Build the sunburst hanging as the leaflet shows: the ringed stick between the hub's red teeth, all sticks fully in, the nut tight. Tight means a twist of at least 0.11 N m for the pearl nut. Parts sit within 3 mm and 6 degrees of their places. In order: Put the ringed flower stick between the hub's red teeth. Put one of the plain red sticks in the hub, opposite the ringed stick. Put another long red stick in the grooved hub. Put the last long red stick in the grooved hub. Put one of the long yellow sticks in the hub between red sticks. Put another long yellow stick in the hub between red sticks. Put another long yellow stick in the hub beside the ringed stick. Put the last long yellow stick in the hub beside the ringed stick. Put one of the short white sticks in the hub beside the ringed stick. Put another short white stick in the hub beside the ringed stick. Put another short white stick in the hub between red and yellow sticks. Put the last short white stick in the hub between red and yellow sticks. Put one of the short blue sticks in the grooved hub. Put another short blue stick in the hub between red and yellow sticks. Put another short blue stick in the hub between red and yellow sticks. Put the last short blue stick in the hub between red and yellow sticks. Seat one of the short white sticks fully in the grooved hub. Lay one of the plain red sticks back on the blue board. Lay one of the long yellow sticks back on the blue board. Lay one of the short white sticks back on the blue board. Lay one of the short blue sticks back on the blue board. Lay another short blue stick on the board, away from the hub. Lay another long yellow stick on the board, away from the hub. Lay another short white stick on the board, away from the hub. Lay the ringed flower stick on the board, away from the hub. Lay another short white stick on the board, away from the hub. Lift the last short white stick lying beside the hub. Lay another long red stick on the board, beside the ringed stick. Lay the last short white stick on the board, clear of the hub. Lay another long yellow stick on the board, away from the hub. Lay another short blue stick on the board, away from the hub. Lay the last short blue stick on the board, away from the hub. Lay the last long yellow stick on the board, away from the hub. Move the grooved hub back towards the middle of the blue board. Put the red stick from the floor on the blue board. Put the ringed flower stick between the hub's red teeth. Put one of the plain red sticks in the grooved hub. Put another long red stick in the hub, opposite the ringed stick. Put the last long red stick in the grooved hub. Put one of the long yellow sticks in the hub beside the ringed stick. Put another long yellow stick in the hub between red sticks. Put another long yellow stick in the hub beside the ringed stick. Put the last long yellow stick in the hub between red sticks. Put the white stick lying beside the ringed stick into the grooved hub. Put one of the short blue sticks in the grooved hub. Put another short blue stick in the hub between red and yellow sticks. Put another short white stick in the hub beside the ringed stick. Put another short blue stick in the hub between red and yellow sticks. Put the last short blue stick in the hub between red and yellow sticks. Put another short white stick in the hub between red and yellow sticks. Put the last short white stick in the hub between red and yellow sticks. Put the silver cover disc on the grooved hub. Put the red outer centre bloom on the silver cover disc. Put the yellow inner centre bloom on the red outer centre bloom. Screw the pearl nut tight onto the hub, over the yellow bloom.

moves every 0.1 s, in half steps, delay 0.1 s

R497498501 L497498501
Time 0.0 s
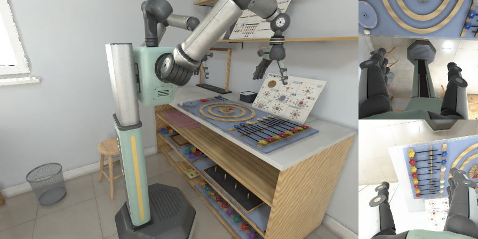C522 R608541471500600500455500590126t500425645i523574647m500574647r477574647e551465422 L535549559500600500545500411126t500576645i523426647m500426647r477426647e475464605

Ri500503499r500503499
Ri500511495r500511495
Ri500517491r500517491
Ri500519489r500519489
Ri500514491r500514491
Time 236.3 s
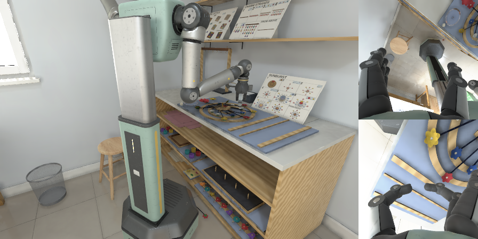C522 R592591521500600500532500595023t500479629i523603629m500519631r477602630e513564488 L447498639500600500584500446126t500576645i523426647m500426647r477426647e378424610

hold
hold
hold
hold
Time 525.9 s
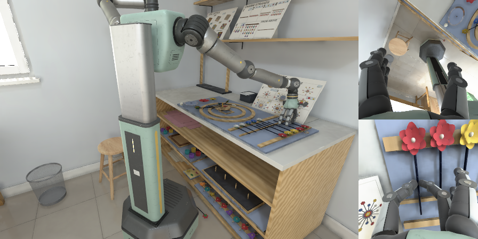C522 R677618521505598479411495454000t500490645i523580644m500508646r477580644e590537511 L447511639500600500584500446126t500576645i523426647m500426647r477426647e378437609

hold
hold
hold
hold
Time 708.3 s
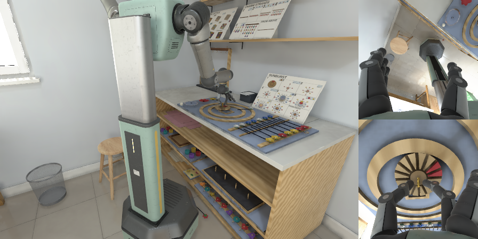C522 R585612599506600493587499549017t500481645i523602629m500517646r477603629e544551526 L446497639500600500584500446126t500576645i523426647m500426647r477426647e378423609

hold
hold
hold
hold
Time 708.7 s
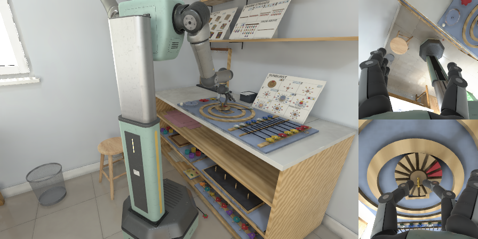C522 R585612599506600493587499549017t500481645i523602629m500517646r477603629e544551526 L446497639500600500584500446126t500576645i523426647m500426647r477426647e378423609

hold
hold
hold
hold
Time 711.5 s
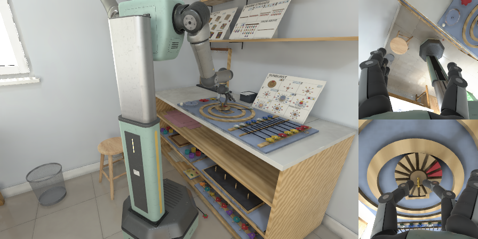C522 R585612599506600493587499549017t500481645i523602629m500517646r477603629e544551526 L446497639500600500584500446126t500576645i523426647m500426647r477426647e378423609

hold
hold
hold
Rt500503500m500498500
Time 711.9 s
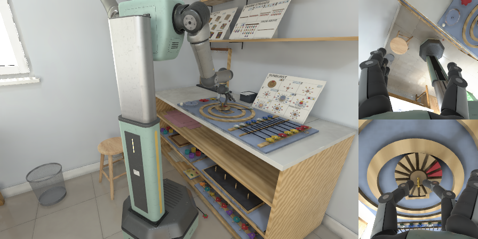C522 R585612599506600493587499549017t500481645i523602629m500517646r477603629e544551526 L446497639500600500584500446126t500576645i523426647m500426647r477426647e378423609

R499498498t500505500m500496500
Rt500505500m500496500
Rt500505500m500496500
Rt500505500m500496500
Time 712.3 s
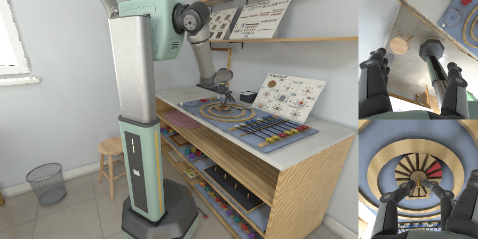C522 R585612599506600493587499549010t500486645i523602629m500513646r477603629e544551526 L446497639500600500584500446126t500576645i523426647m500426647r477426647e378423609

Rt500505500m500496500
Rt500505500m500496500
Rt500505500m500495500
Rt500504498i500499501m500495498r500499501
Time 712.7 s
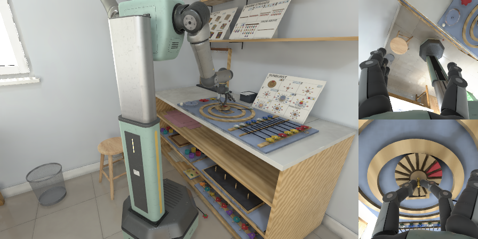C522 R585612599506600493587499549003t500490645i523602629m500510647r477603629e544551526 L446497639500600500584500446126t500576645i523426647m500426647r477426647e378423609

R499500498t500508496i500495504m500488494r500497503
Rt500512493i500494505m500481490r500493506
Ri500494505r500492506
Rt500513494i500494505m500481491r500493506
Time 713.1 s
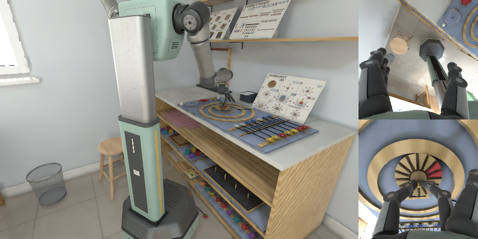C522 R585612599506600493587499549000t500491645i523598633m500509646r477599633e544551526 L446497639500600500584500446126t500576645i523426647m500426647r477426647e378423609

Ri500494505r500494505
Rt500512495i500493505r500493504
hold
hold
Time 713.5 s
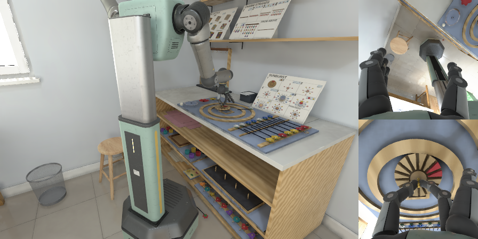C522 R585612599506600493587499549000t500491645i523591639m500509646r477589640e544551526 L446497639500600500584500446126t500576645i523426647m500426647r477426647e378423609

Ri500496502r500502499
Rt500512494i500496503
Ri500495503
hold
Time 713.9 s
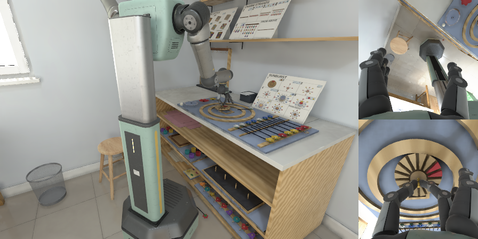C522 R585612599506600493587499549000t500491645i523587641m500509646r477587641e544551526 L446497639500600500584500446126t500576645i523426647m500426647r477426647e378423609

Ri500500499
Ri500500499
Ri500499500
Ri500495502
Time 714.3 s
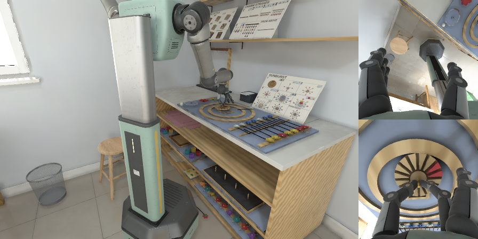C522 R585612599506600493587499549000t500491645i523584642m500509646r477589640e544551526 L446497639500600500584500446126t500576645i523426647m500426647r477426647e378423609

Ri500494503
hold
hold
hold
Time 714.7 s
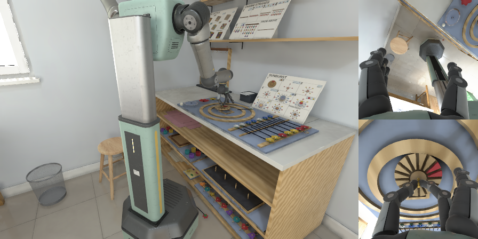C522 R585612599506600493587499549000t500491645i523578645m500509646r477589640e544551526 L446497639500600500584500446126t500576645i523426647m500426647r477426647e378423609

hold
hold
hold
hold
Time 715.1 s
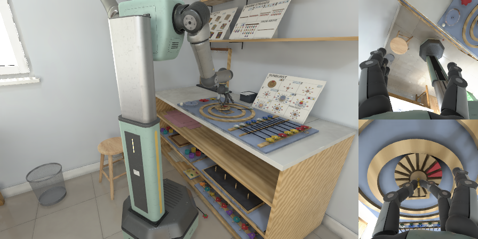C522 R585612599506600493587499549000t500491645i523578645m500509646r477589640e544551526 L446497639500600500584500446126t500576645i523426647m500426647r477426647e378423609

hold
hold
hold
hold
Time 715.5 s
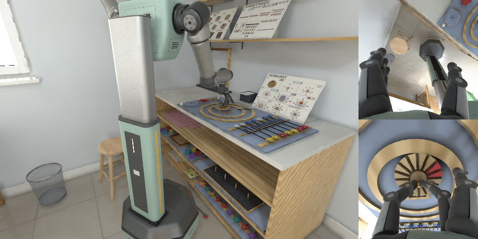C522 R585612599506600493587499549000t500491645i523578645m500509646r477589640e544551526 L446497639500600500584500446126t500576645i523426647m500426647r477426647e378423609

hold
hold
R501496497
R501494497
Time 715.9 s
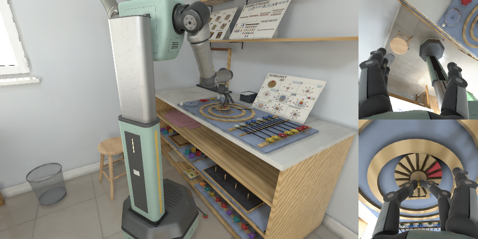C522 R585612599506600493587499549000t500491645i523578645m500509646r477589640e544551526 L446497639500600500584500446126t500576645i523426647m500426647r477426647e378423609

R501492497503500501500
R500490496505502502500
R502488490506504504500
R503488487506506504500
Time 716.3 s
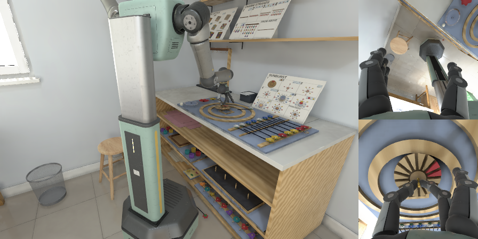C522 R585610598504600496588498548000t500492644i523578645m500509646r477589640e542552525 L446497639500600500584500446126t500576645i523426647m500426647r477426647e378423609

R505488484506508504500
R506490481508512503500
R508494476507516501500
R508496471504518500500
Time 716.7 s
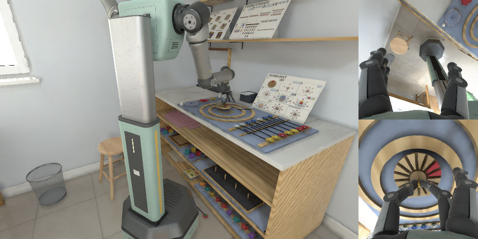C522 R586608595502600501592497540000t500492644i523578645m500509646r477589640e538554523 L446497639500600500584500446126t500576645i523426647m500426647r477426647e378423609

R510498470503520501500
R510500470500520500500
R508502471500518500500
R509502473500518500500
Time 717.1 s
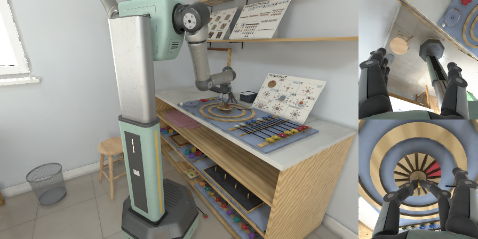C522 R588608590502600502596497527000t500492644i523578645m500509646r477589640e535556519 L446497639500600500584500446126t500576645i523426647m500426647r477426647e378423609

R507504478500516500500
R506506481500512500500
R503506485500508500500
R503504489500506500500
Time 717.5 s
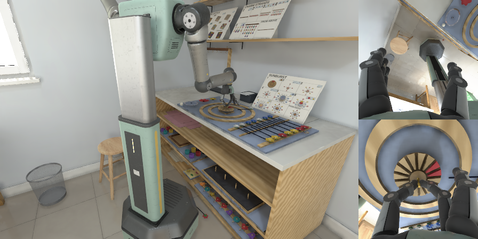C522 R589610586502600502599498517000t500492644i523578645m500509646r477589640e534557517 L446497639500600500584500446126t500576645i523426647m500426647r477426647e378423609

R502502495
R500502496
hold
hold
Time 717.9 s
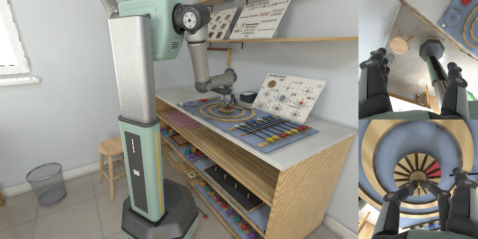C522 R589611585502600501599498515000t500492644i523578645m500509646r477589640e534558516 L446497639500600500584500446126t500576645i523426647m500426647r477426647e378423609

hold
hold
hold
hold
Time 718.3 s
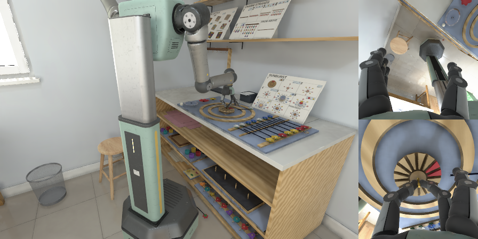C522 R589611585502600501599498515000t500492644i523578645m500509646r477589640e534558516 L446497639500600500584500446126t500576645i523426647m500426647r477426647e378423609

hold
hold
hold
hold
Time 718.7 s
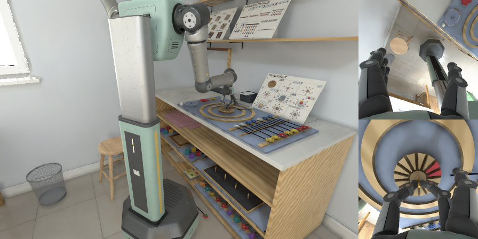C522 R589611585502600501599498515000t500492644i523578645m500509646r477589640e534558516 L446497639500600500584500446126t500576645i523426647m500426647r477426647e378423609

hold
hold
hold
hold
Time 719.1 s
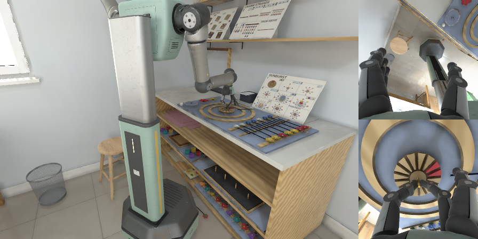C522 R589611585502600501599498515000t500492644i523578645m500509646r477589640e534558516 L446497639500600500584500446126t500576645i523426647m500426647r477426647e378423609

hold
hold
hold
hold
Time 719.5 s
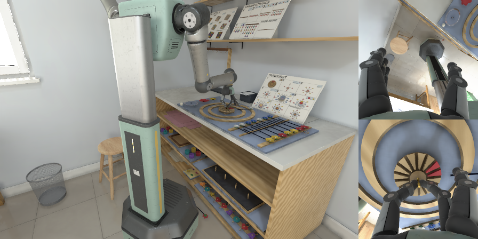C522 R589611585502600501599498515000t500492644i523578645m500509646r477589640e534558516 L446497639500600500584500446126t500576645i523426647m500426647r477426647e378423609

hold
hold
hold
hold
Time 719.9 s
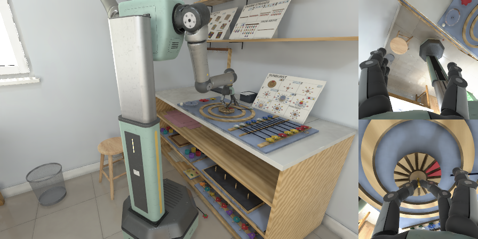C522 R589611585502600501599498515000t500492644i523578645m500509646r477589640e534558516 L446497639500600500584500446126t500576645i523426647m500426647r477426647e378423609

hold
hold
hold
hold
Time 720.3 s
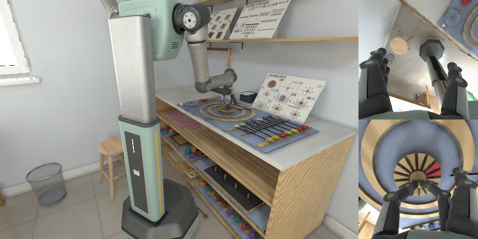C522 R589611585502600501599498515000t500492644i523578645m500509646r477589640e534558516 L446497639500600500584500446126t500576645i523426647m500426647r477426647e378423609

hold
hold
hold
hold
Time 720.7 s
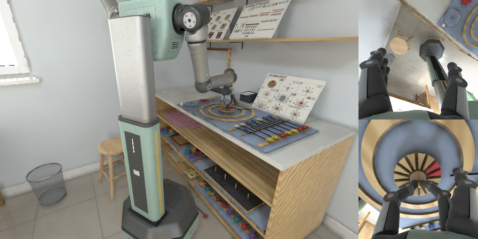C522 R589611585502600501599498515000t500492644i523578645m500509646r477589640e534558516 L446497639500600500584500446126t500576645i523426647m500426647r477426647e378423609

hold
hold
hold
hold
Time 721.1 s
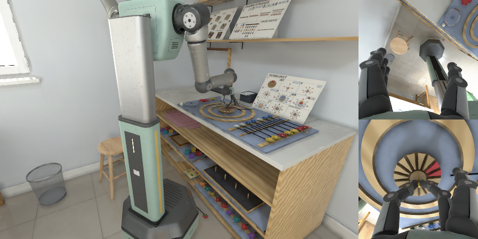C522 R589611585502600501599498515000t500492644i523578645m500509646r477589640e534558516 L446497639500600500584500446126t500576645i523426647m500426647r477426647e378423609

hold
Rt500511495m500480490
hold
hold
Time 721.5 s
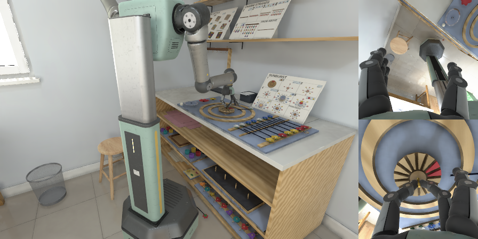C522 R589611585502600501599498515000t500492645i523578645m500509646r477589640e534558516 L446497639500600500584500446126t500576645i523426647m500426647r477426647e378423609

hold
hold
hold
hold
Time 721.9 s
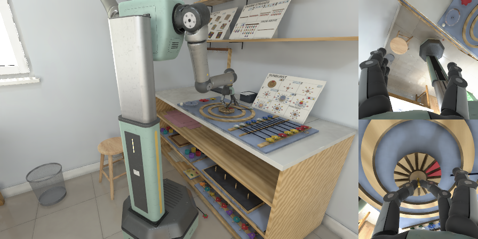C522 R589611585502600501599498515000t500492645i523578645m500509646r477589640e534558516 L446497639500600500584500446126t500576645i523426647m500426647r477426647e378423609

hold
hold
hold
hold
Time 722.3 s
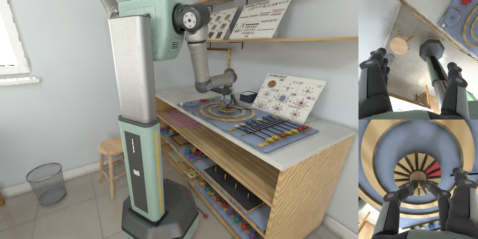C522 R589611585502600501599498515000t500492645i523578645m500509646r477589640e534558516 L446497639500600500584500446126t500576645i523426647m500426647r477426647e378423609

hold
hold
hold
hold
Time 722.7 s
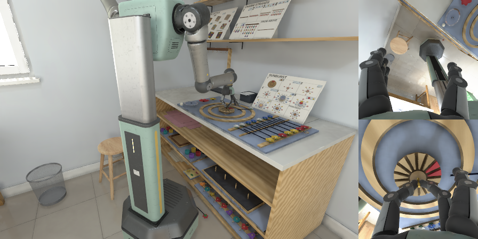C522 R589611585502600501599498515000t500492645i523578645m500509646r477589640e534558516 L446497639500600500584500446126t500576645i523426647m500426647r477426647e378423609

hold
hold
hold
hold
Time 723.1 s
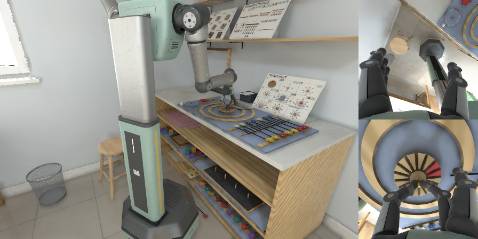C522 R589611585502600501599498515000t500492645i523578645m500509646r477589640e534558516 L446497639500600500584500446126t500576645i523426647m500426647r477426647e378423609

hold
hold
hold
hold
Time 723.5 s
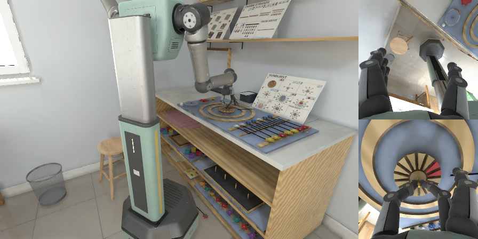C522 R589611585502600501599498515000t500492645i523578645m500509646r477589640e534558516 L446497639500600500584500446126t500576645i523426647m500426647r477426647e378423609

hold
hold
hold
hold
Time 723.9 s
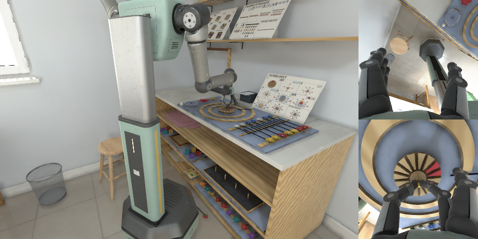C522 R589611585502600501599498515000t500492645i523578645m500509646r477589640e534558516 L446497639500600500584500446126t500576645i523426647m500426647r477426647e378423609

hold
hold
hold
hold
